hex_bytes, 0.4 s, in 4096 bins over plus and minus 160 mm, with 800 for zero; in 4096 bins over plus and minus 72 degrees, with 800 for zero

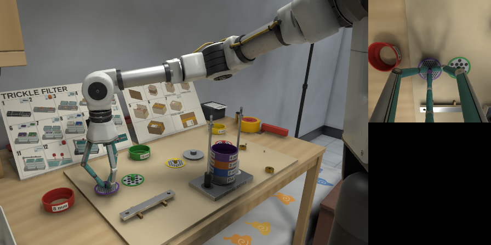R -222 444 692, 0 100 0, 98 0 20, 10, tips 0 -11 199, 10 6 199, -10 5 199. Base. Camera 1301, 1 33 94, 100 -2 0

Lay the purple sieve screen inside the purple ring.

8A3B355DA800800800FFF800800800800800800800800800800800800
